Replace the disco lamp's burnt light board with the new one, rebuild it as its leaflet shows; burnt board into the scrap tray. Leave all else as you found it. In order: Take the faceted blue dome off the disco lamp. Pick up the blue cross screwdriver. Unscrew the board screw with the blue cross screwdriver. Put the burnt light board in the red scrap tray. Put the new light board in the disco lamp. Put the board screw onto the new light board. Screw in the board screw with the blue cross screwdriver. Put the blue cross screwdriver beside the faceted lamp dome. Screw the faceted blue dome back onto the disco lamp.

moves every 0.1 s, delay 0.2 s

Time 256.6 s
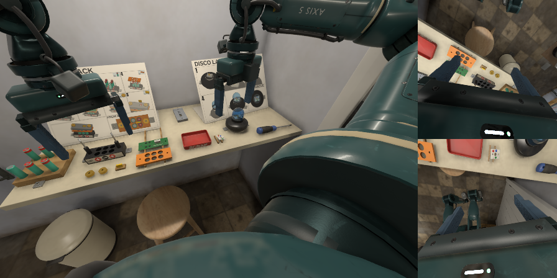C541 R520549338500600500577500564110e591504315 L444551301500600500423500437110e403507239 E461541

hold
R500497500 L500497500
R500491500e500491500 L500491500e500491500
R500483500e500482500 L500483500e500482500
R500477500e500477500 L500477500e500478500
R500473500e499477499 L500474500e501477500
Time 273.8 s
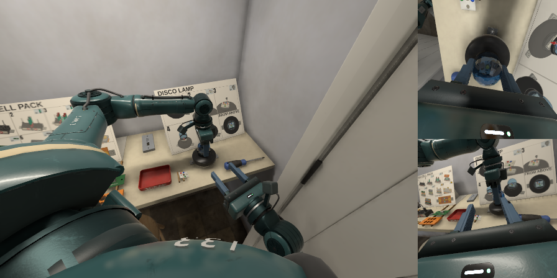C540 R512588314446500584584500554056e566617203 L498608354501600501462500592055e425545331 E533540

L499500499499443501500e502499501
L499500499499443501500
L499500499499444501500
L499500499499443501500
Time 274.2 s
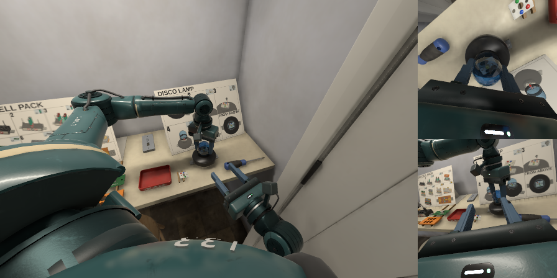C540 R512588314446500584584500554056e566617203 L498608354501600501405500531055e426545331 E533540

L499500499499443500500e500499500
L499500499499443500500
L499500499499444500500
L500500499499443500500
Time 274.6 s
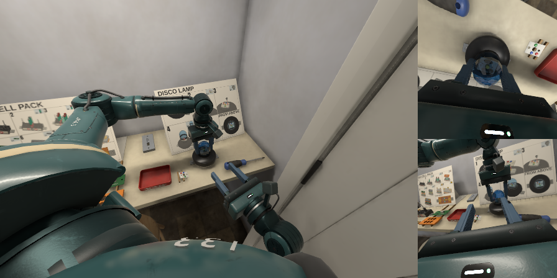C540 R512588314446500584584500554056e566617203 L497608354500600501415501448055e426546331 E533540

L500500499499447500500
L500500500499467500500e499497500
L500500500499489500500
hold
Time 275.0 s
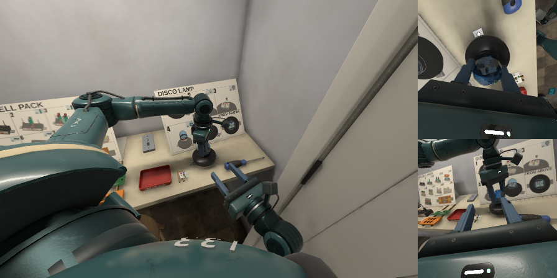C540 R512588314446500584584500554056e566617203 L497608354500600501481501402055e426547331 E533540

hold
L500500500499500500514
hold
hold
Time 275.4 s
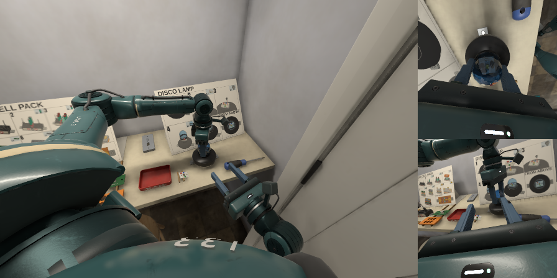C540 R512588314446500584584500554056e566617203 L497607354500600500491500400055e426546331 E533540

hold
L500500500500513500500
L500500500500536500500
L500500500500551500500
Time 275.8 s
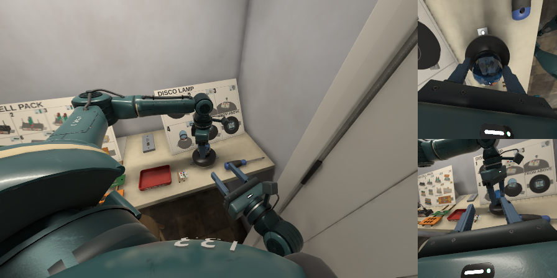C540 R512588314446500584584500554056e566617203 L497607354500600500491500400069e426546331 E533540

L500500500500556500500
L500500500499557500500
L500500499499557500500e499497500
L500500500500557499500
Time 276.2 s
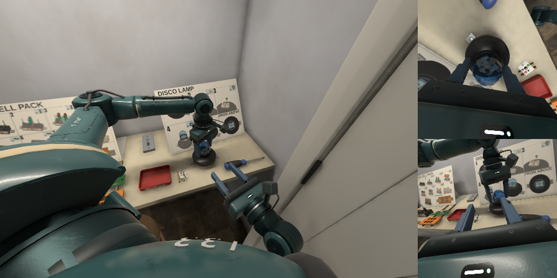C540 R512588314446500584584500554056e566617203 L497607354500600500431500428069e426546331 E533540

L500500500500556499500
L500500500500556500500
L500500500500557500500e502497501
L500500500500557500500
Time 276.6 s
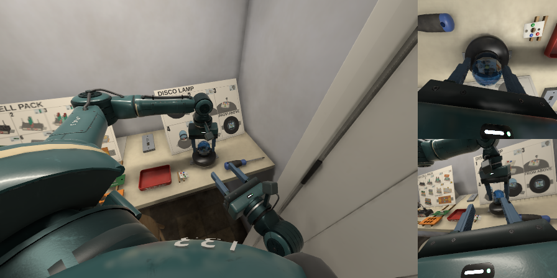C540 R512588314446500584584500554056e566617203 L497607354500600500400500505069e426546331 E533540

L500500500500557500500
L500500500500557500500
L500500500500556500500e499496500
L500500500500557500500
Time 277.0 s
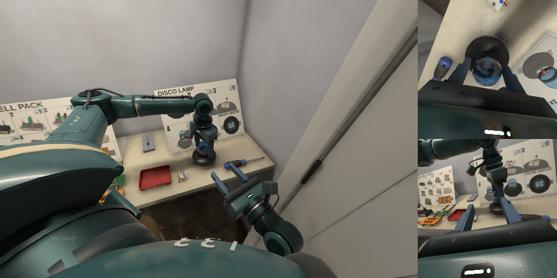C540 R512588314446500584584500554056e566617203 L497607354500600500439500579069e426545331 E533540

L500500500500557500500
L500500500499557500500
L500500500500557500500
L500500500500557500500e499496500
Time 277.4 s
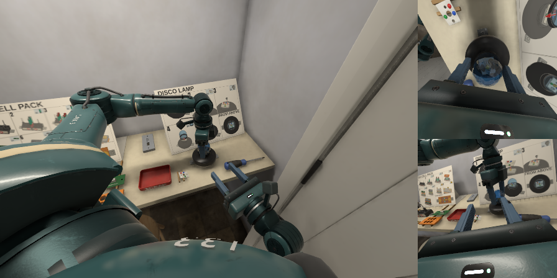C540 R512588314446500584584500554056e566617203 L497607354500600500520499598069e426544331 E533540

L500500500500557500500
L500500501500557500500
L500500500500557500500
L500500500500556500500
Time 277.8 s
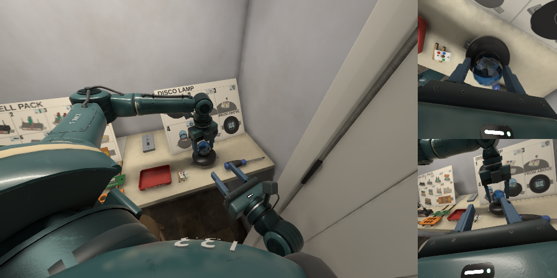C540 R512588314446500584584500554056e566617203 L497607354500600500588500548069e426544331 E533540

L500500500499557500500e500499500
L500500500499557500500
L500500500500556499500
L500500500500544499500
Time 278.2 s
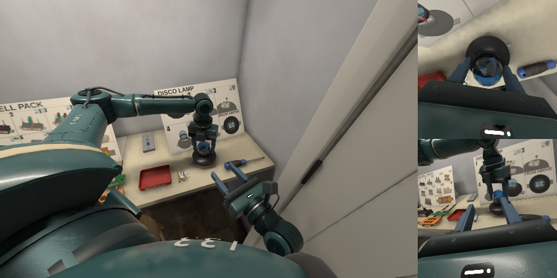C540 R512588314446500584584500554056e566617203 L497607354500600500594500465069e426544331 E533540

L500500500500521500500e499497500
L500500500
hold
L500500500500500500500
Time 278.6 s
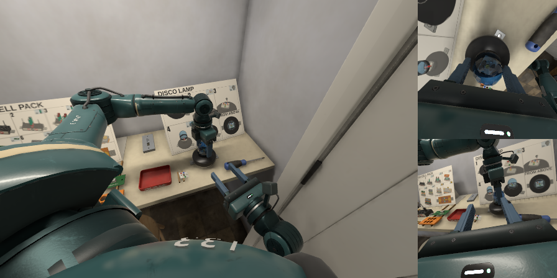C540 R512588314446500584584500554056e566617203 L497608354500600500556500417069e426544331 E533540

hold
hold
L500500500500500500482
hold
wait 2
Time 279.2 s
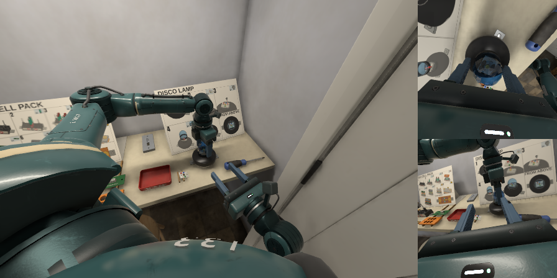C540 R512588314446500584584500554056e566617203 L497607354500600500556500417068e426544331 E533540

hold
hold
L500500500500487500492
L500500500500464500500
L499500500500448500500
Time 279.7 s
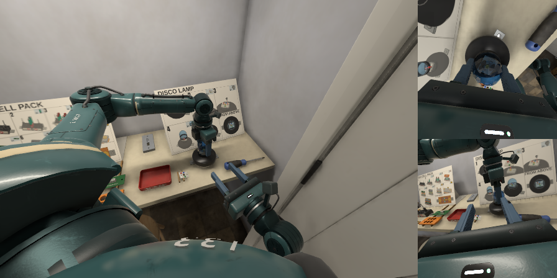C540 R512588314446500584584500554056e566617203 L497607354500600500556500417057e426544331 E533540

L499500500500444500500e500499500
L499500500500443500500
L499500500500443501500
L499500500500443501500
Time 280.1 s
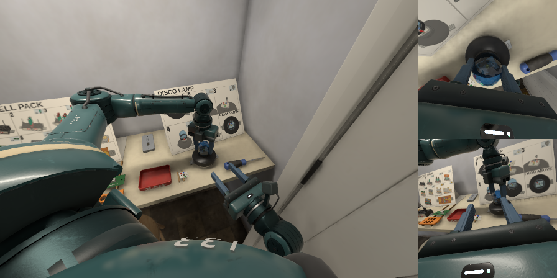C540 R512588314446500584584500554056e566617203 L497607354500600500596500471057e426544331 E533540

L499500500500444501500e500500500
L499500500500443501500
L499500500500443501500
L499500500500443501500e502499501
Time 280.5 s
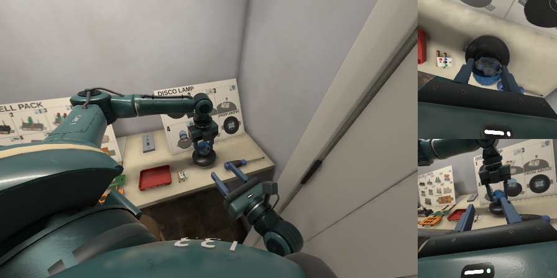C540 R512588314446500584584500554056e566617203 L497607354501600500585499553057e426545331 E533540

L499500500500443501500
L499500500500443501500
L499500500500444501500
L499500500499444501500e502498501
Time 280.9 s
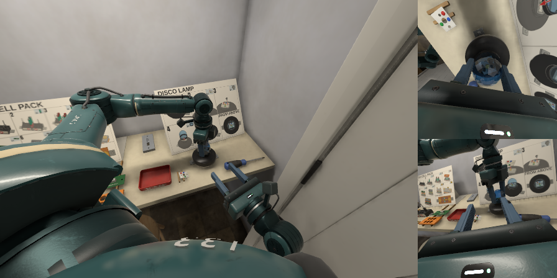C540 R512588314446500584584500554056e566617203 L498607354501600501514499599057e425544331 E533540

L499500500499443501500
L499500500499443501500
L499500500499443501500
L499500500500443501500
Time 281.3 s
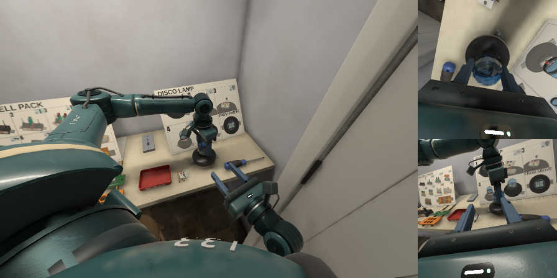C540 R512588314446500584584500554056e566617203 L498607354500600501434500576057e426545331 E533540

L499500500500443501500
L499500500500443501500e499497500
L499500500500443501500
L499500500500443501500
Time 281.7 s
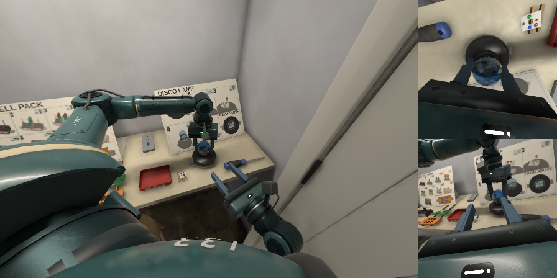C540 R512588314446500584584500554056e566617203 L497607354500600500400500500057e426546331 E533540

L499500500500443501500
L499500500500443501500
L499500500500443500500e500499500
L499500500500456500500
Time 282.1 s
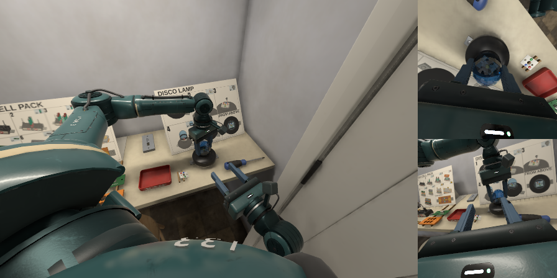C540 R512588314446500584584500554056e566617203 L497607354500600500435500424057e426546331 E533540

L499500500499479501500
hold
hold
L499500500500501500512
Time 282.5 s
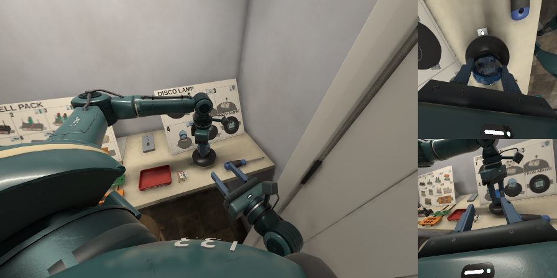C540 R512588314446500584584500554056e566617203 L497607354500600500491500400057e426546331 E533540

hold
hold
L501499499499500501500
L501499499499503500500
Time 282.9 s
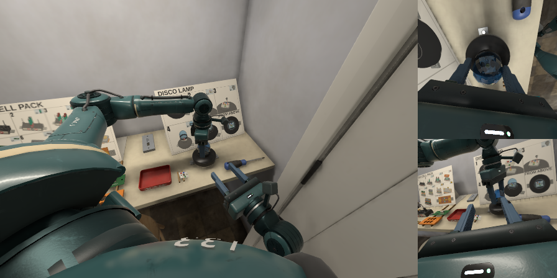C540 R512588314446500584584500554056e566617203 L497607354501600501491501400069e425546330 E533540

L501500500500521500500
L500501500500541500500
L500501500500550500500
L500500500500550500500e499496500
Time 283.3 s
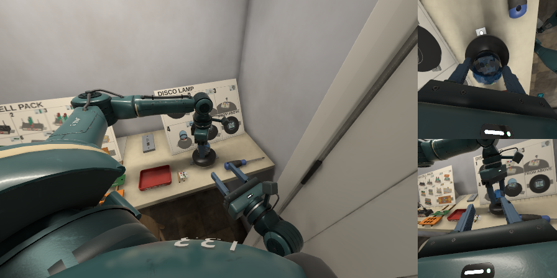C540 R512588314446500584584500554056e566617203 L497607354500600500478500402069e426546331 E533540

L500500500499550500500
L500500500499551500500
L500500500500550500500
L500500501500550499500
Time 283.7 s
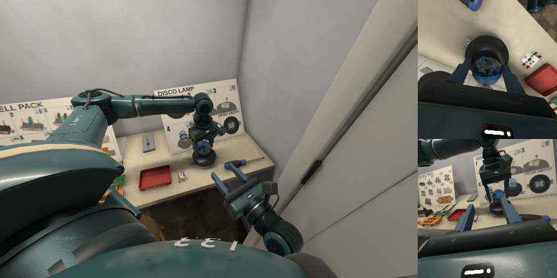C540 R512588314446500584584500554056e566617203 L497607354500600500417500444069e426545331 E533540

L500500500500550499500
L500500500500547500500e499496500
L500500500500530500500
hold
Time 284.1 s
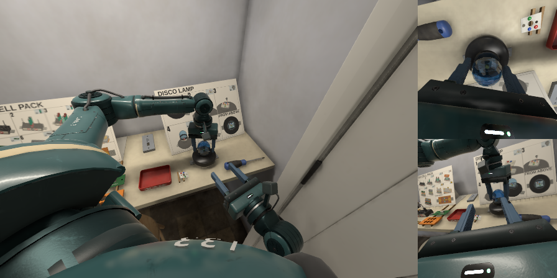C540 R512588314446500584584500554056e566617203 L497607354500600500401500517069e426546331 E533540

L500500500500501500500
hold
L500500500500500500483
hold
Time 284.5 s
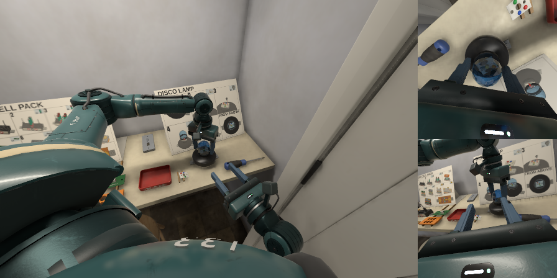C540 R512588314446500584584500554056e566617203 L497607354500600500409500542069e426545331 E533540

L501500501
hold
L501500501500496500500
L500500501500479501492
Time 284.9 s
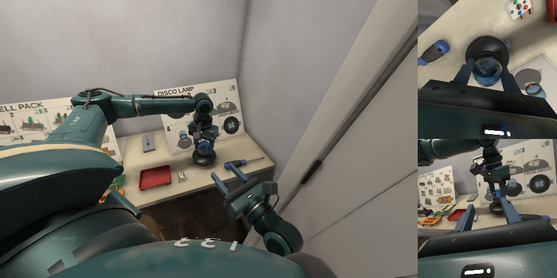C540 R512588314446500584584500554056e566617203 L497607354500600500409500542057e426545331 E533540

L500500501500460501500
L500500501500450501500
L500500501500449501500
L500500501500449501500e502499501
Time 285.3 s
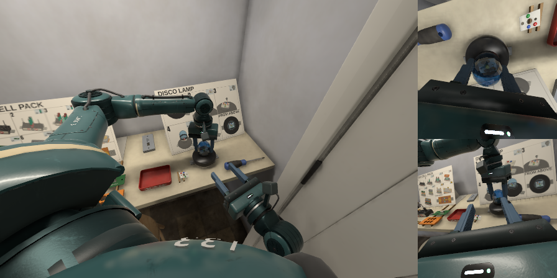C540 R512588314446500584584500554056e566617203 L498607354500600500400500504057e426546331 E533540

L500500501500448501500
L500500501500448501500
L500500501500449501500
L500500501500449501500e502498501
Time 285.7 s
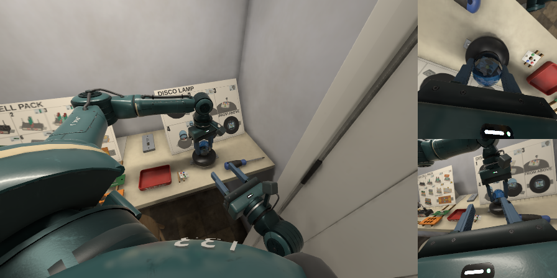C540 R512588314446500584584500554056e566617203 L498607354501600500426501433057e426546331 E533540

L500500500500453501500
L500499500500471500500
L500498500500490500500
hold
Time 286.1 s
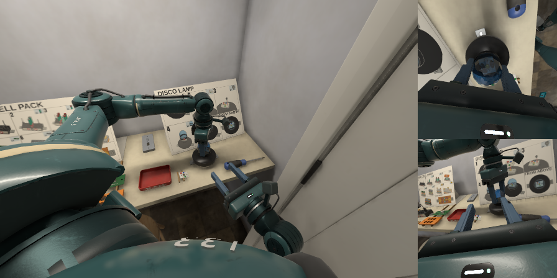C540 R512588314446500584584500554056e566617203 L498607354500600500488500401057e426546331 E533540

hold
hold
L500489500
L501477500
L504469501500504500500
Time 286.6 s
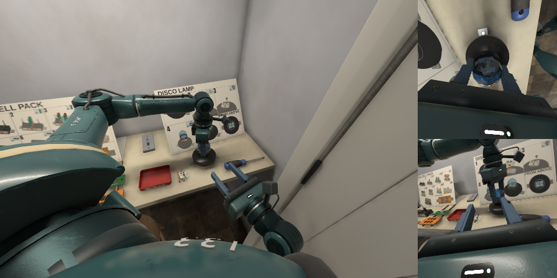C540 R512588314446500584584500554056e566617203 L498606354500600500491500400057e426546331 E533540

L509469503500511500500
L519483507500525500500
L530499511499538500500
L536509513500546500500e536500511
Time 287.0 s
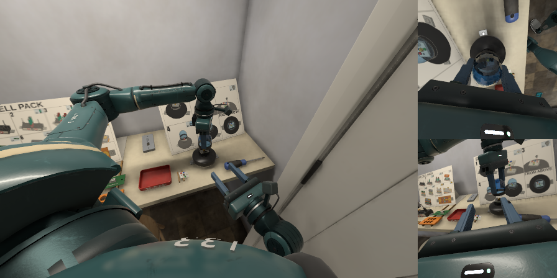C540 R512588314446500584584500554056e566617203 L499594355500600500483500401057e428542332 E533540

L537512513500548499500
L533511511500550499500
L527511509500550499500
L519510507501550499500
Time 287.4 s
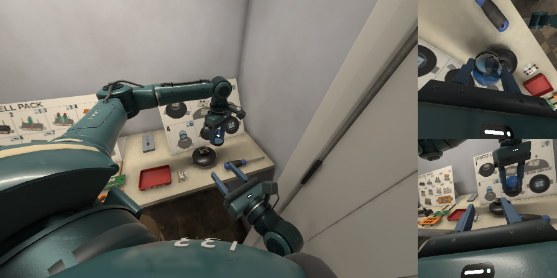C540 R512588314446500584584500554056e566617203 L514596360500600499427499432057e442543336 E533540

L513509505501550499500e513502501
L511509504500549500500e511500500
L510511503500546500500e511503500
L507519502500534500500e509507500
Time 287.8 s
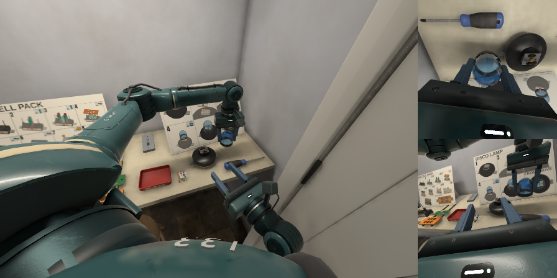C540 R512588314446500584584500554056e566617203 L523601363500600500400500500057e452545337 E533540

L504527501500521500500
L502529501500511500500
L500525501
L499519500
